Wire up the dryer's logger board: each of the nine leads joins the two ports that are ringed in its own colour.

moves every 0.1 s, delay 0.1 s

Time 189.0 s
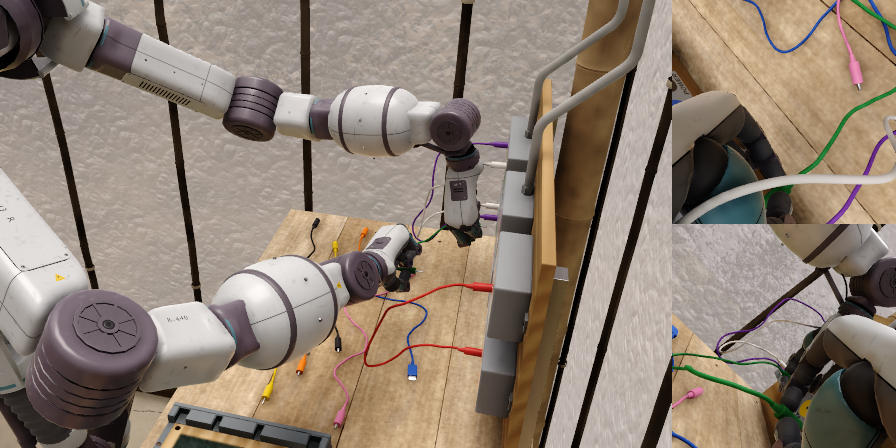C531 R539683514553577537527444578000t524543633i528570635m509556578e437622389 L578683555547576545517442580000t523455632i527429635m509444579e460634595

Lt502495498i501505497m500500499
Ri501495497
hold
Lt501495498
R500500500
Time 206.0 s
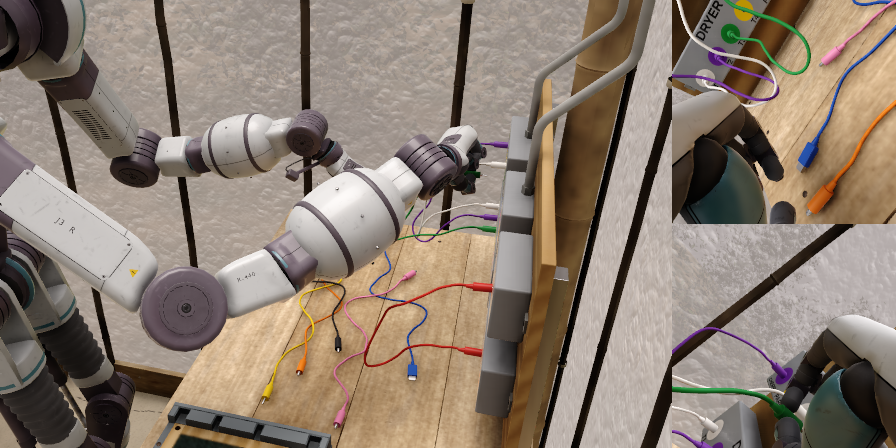C531 R574648543553576537526444578000t524543633i527570635m509556578e450645440 L523701596522594527412507548011t524464633i526420635m509446593e384678625

R508499499t501507497i501492496
Rt501505498i501494497
hold
R499500499
hold
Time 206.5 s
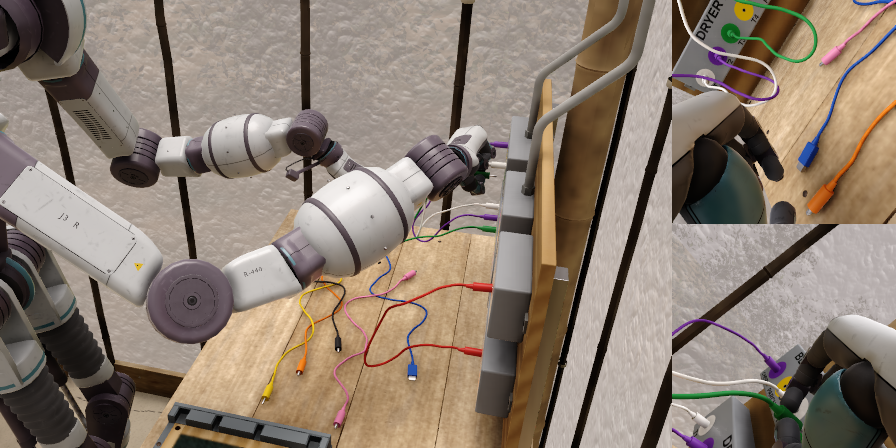C531 R576648543553576537526443578000t524543633i527570635m509556578e451644441 L523701596522594527412507548011t524464633i526420635m509446593e384678625

hold
hold
R502500500
R504500500500500501500
R507500500500499503500
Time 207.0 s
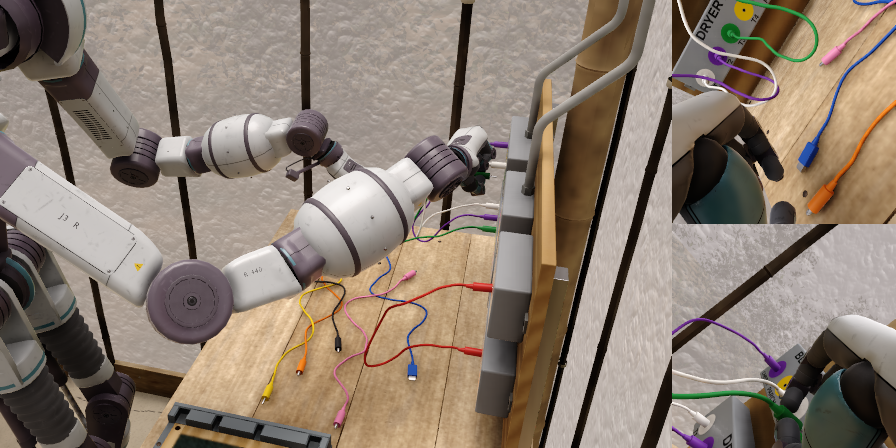C531 R576648543553576537527444578000t524543633i527570635m509556578e452644441 L523701597522594527412507548011t524464633i526420635m509446593e384678625

R508500500500499503500
R506500500500499502500
R504501499
R503500499
R503499498
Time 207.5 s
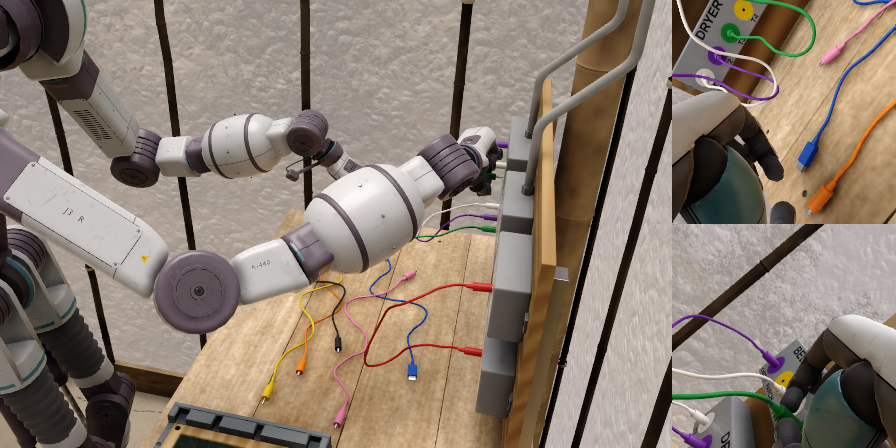C531 R579648543550578538527444579000t524543633i527570635m509556578e454641443 L523701597522594527412507548011t524464633i526420635m509446593e384678625

hold
R501500498
R501500498
hold
Rt501506498
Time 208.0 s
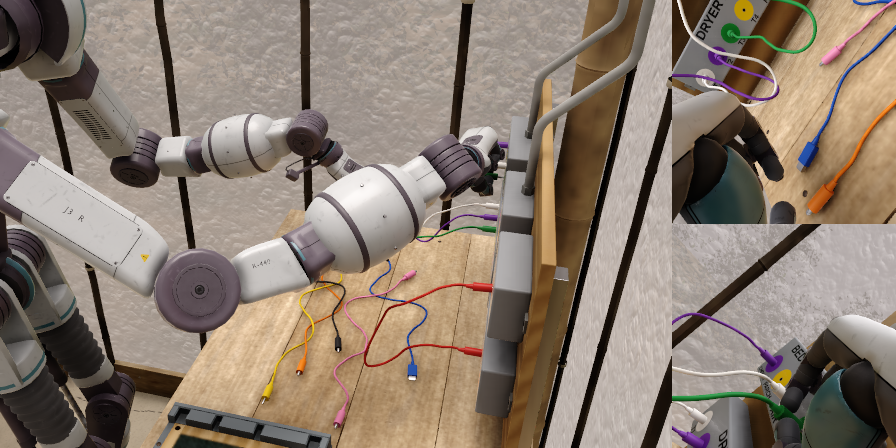C531 R580648542550578538527444579000t524543633i527570635m509556578e454641443 L523701597522594527412507548011t524464633i526420635m509446593e384678625

R502501499t501507498i501492496
Rt502509497i502491495
Rt502510496i502490494
Rt502511495i502489493
R501500499t502512495i502487493
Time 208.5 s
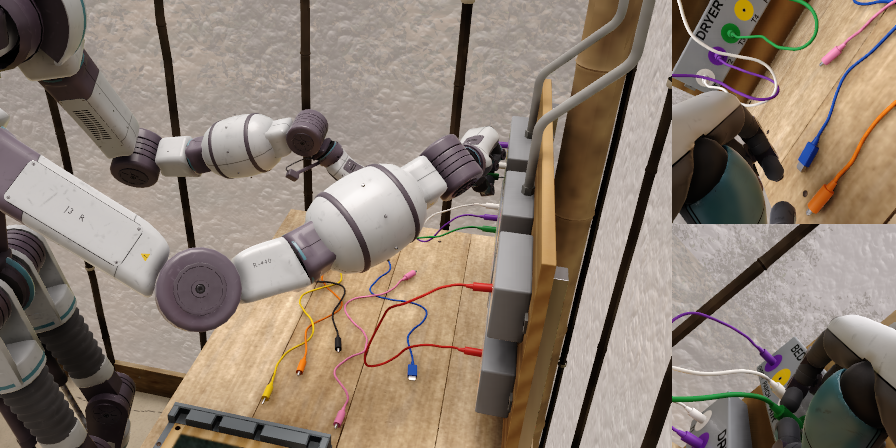C531 R580648542550578538527444579000t523543633i527570636m509556578e454641444 L523701597522594527412507548011t524464633i526420635m509446593e384678625

hold
R501500499500498499500t503518491i504482488m500499501
R501500500499494496500t504523487i505477484
R501499500499493496500t504524487
R502499499t504525486i505476483
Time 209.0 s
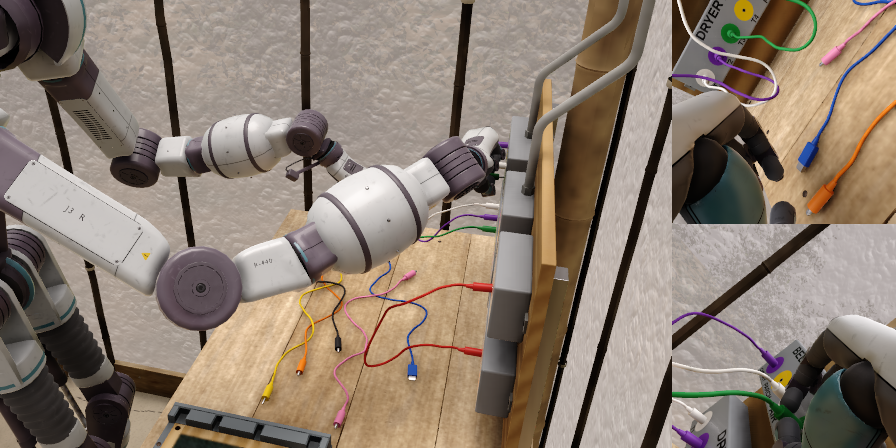C531 R580648542550577540520444581000t524543633i528569636m509555579e454641444 L523701596522594527412507548011t524464633i526420635m509446593e384678625

R504498499
R504499499
R505499498
R504499498
R504499497
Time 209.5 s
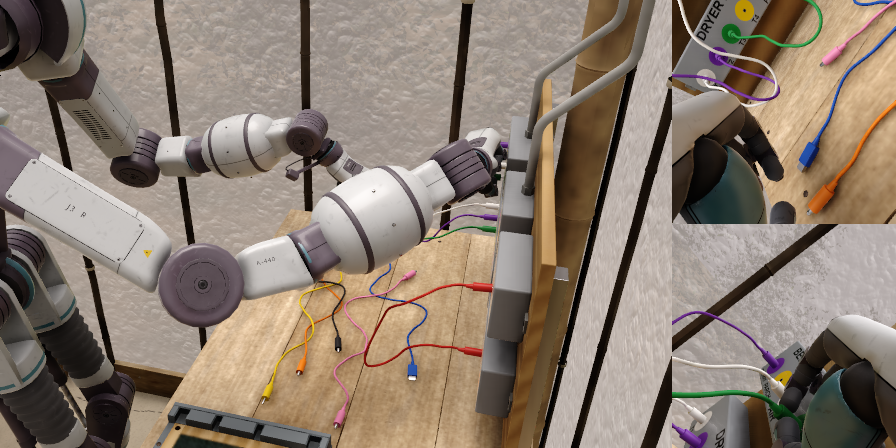C531 R581648542550576541519444581000t524543633i528569636m509555579e455640445 L523700597522594527412507548011t524464633i526420635m509446593e384678625

hold
hold
R502500499t502513494i502487492
R500500500t499500500i500499500
Rt500499500i500501500
R499501500t500499500
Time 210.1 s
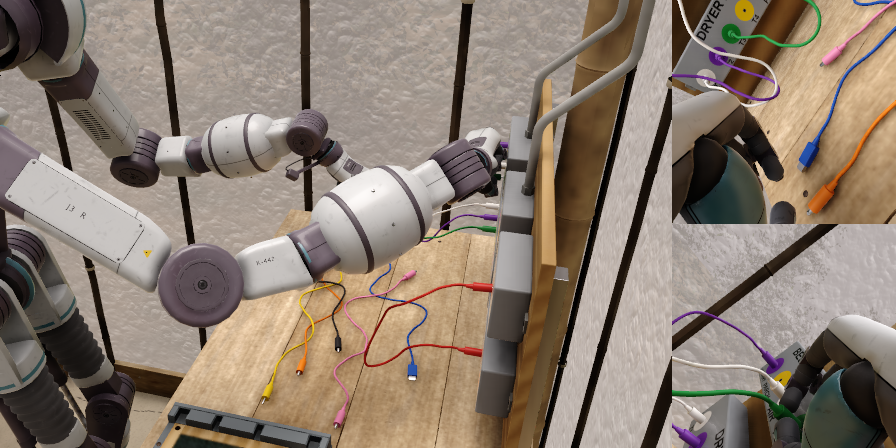C531 R581648542550576541519444581000t524542633i528570636m509555579e455640445 L523701596522594527412507548011t524464633i526420635m509446593e384678625

R496502501t500499500i500501500
R492503503t500499500
R489503504t500495500i499504499m500500501
R487502504i499506499m500499506
R491500502i499506499m500500507
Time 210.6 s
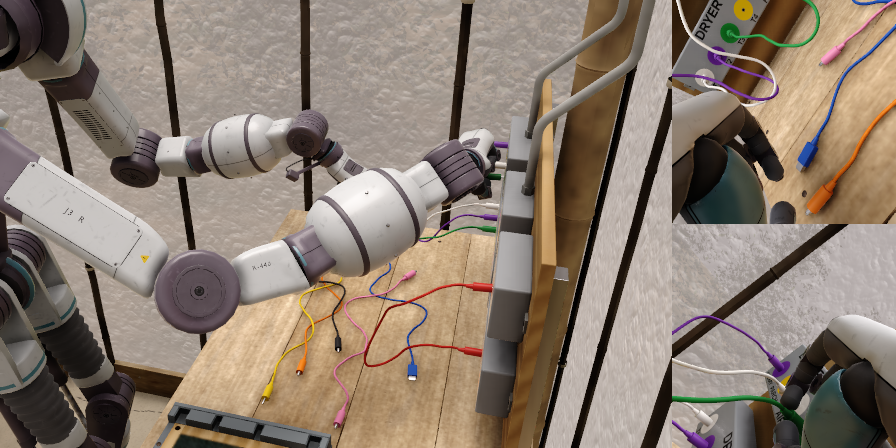C531 R577649543550576540520444581007t524538633i527575636m509555581e453642443 L523701597522594527412507548011t524464633i526420635m509446593e384678625

Rt501500500i499502500m500500507
R500500501t501502500m500500507
Rt500502500i500499500m500499506
Rt500502500m500500505
hold
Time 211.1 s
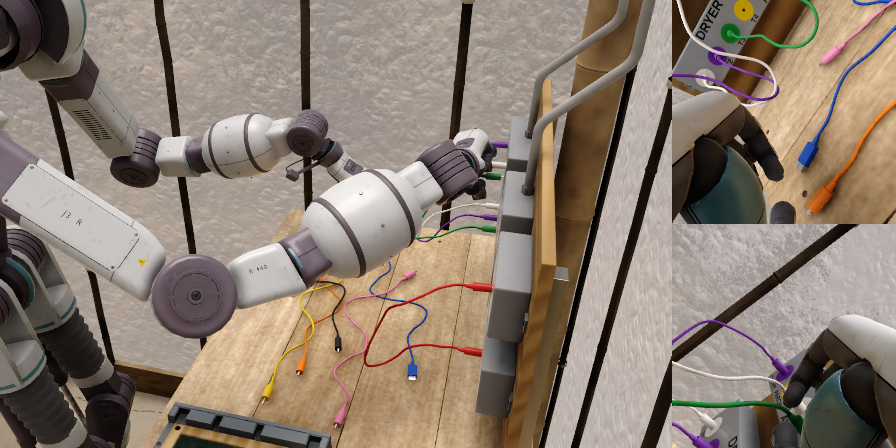C531 R576649544550576541519444581006t524539633i526577635m509554592e452643443 L523701597522594527412507548011t524464633i526420635m509446593e384678625

hold
R500499499
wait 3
Rt500501500i500498500
Rt500504500i501495500
hold
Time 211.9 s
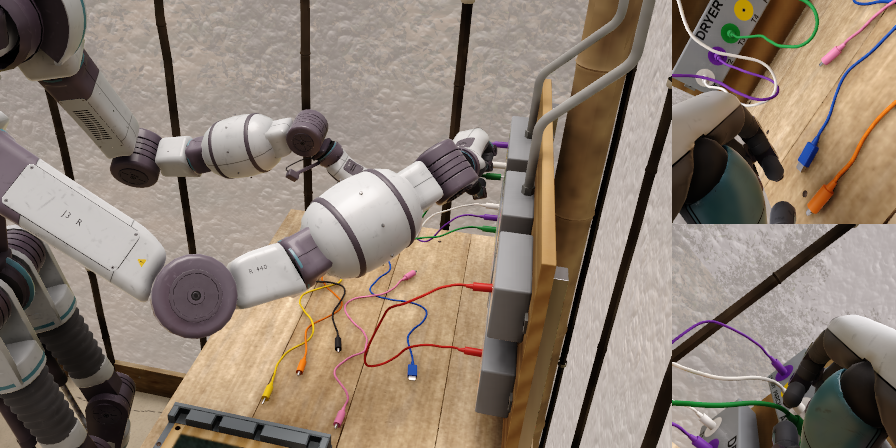C531 R576649543550576541519444581005t525540633i526576635m509555593e452643443 L523701597522594527412507548011t524464633i526420635m509446593e384678625

Rt500504500i501495500
Rt499503500i500495500
Rt499503500i500495500
Rt500504500i500495500
Rt500500499i500499499
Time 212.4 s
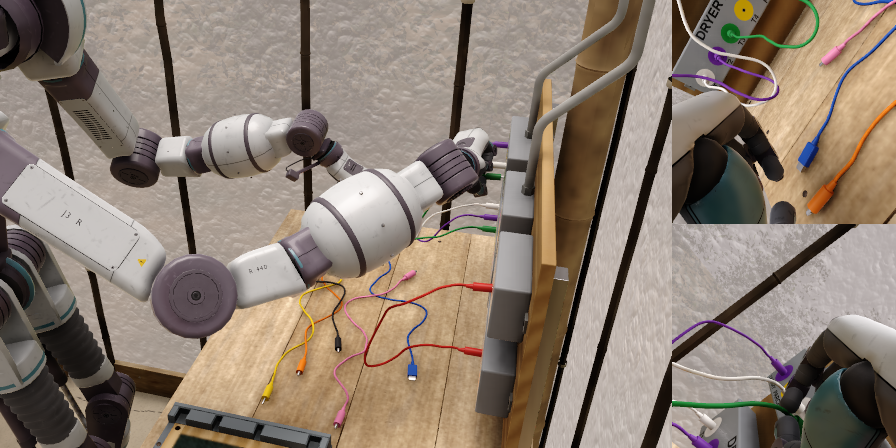C531 R576649543550576541519444581000t524545634i527569636m509555593e452643443 L523701597522594527412507548011t524464633i526420635m509446593e384678625

Rt501507496i501493496m500500498
Rt502513493i503487493m500499496
Rt503518491i504483490
R500500500m500500496
Rm500500496
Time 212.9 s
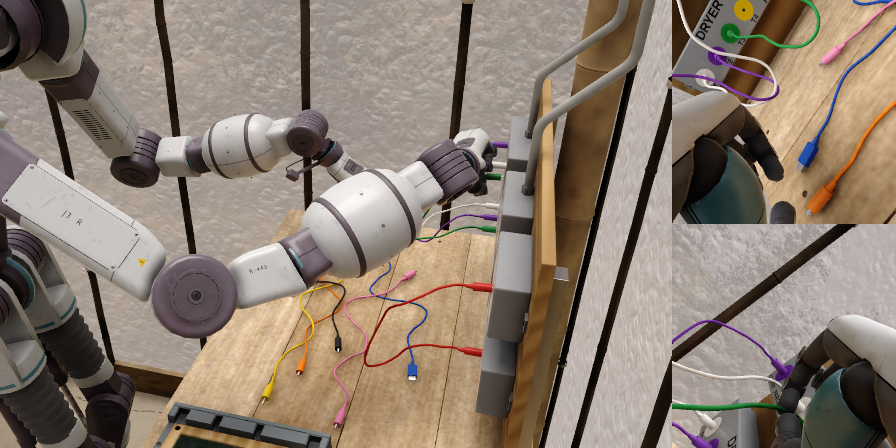C531 R576649543550576541519444581000t524547633i528566635m509554589e453643443 L523701597522594527412507548011t524464633i526420635m509446593e384678625

Ri503485491m500500496
R501500500m500500496
R505500498m500500496
R508501495
R511501493m500500496
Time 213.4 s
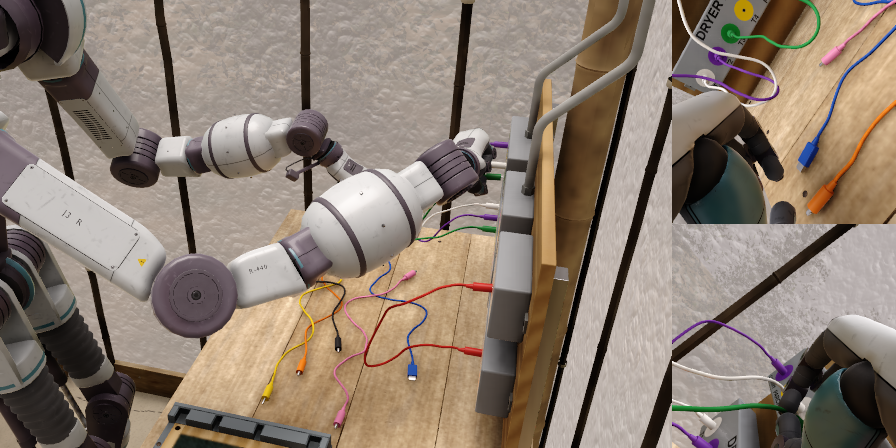C531 R577649543550576541519444581000t525547633i528566635m509554583e453643443 L523701597522594527412507548011t524464633i526420635m509446593e384678625

R514501492
R516500492
R516501492m500502499
R513503491
R512505490
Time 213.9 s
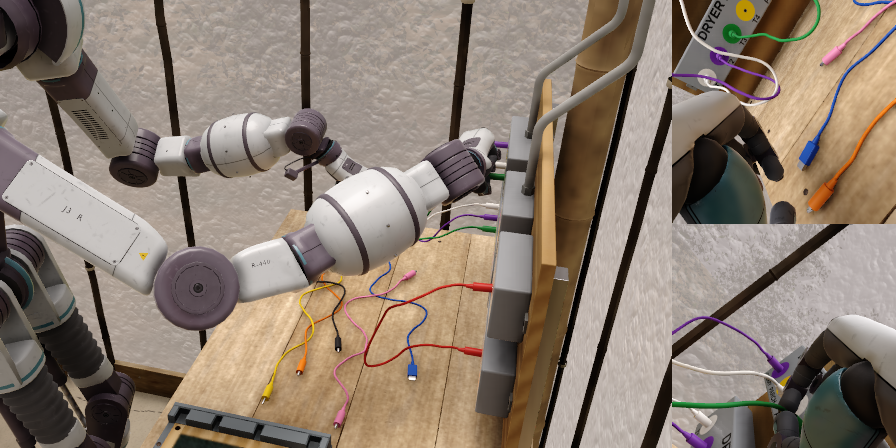C531 R579649543550576541519444581000t527547632i529567635m509555579e454641445 L523700597522594527412507548011t524464633i526420635m509446593e383678625

R512505491
R513505493
hold
R512504491
hold
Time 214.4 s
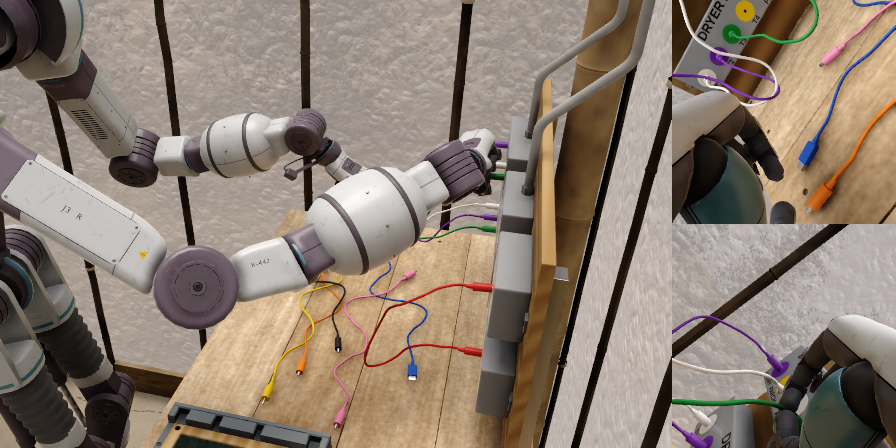C531 R579649543550576541519444581000t527548632i529567635m509556579e454641445 L522700597522594527412507548011t524464633i526420635m509446593e384678625

hold
hold
R506502495t499515492
R502500499t499509495i501490494m500499503
R501500500t498497500i499503499m500498509
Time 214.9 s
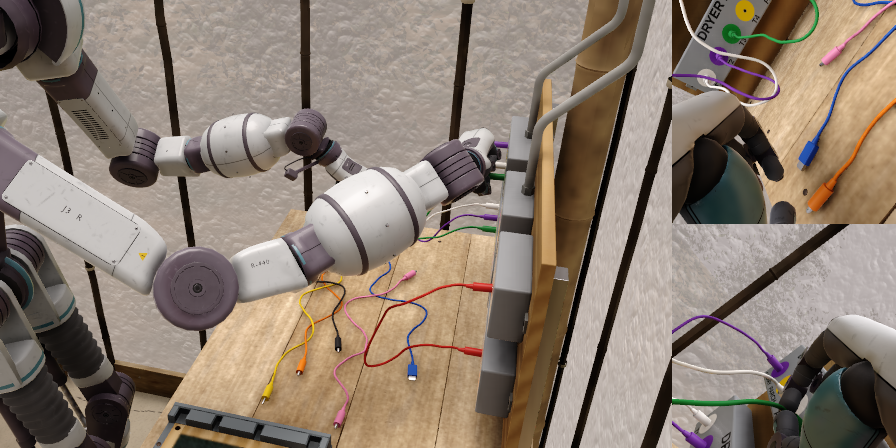C531 R578649543551576540519444581000t527548632i528567635m509556580e454642444 L523701597522594527413507548011t524464633i526420635m509446593e384678625

R501500499t498489502i498512500m500500509
R499497496t498488503i498514501m500500508
R494492495t498490501i498512501m500500506
R484485494t499496500i499504501
R474481492500500500500
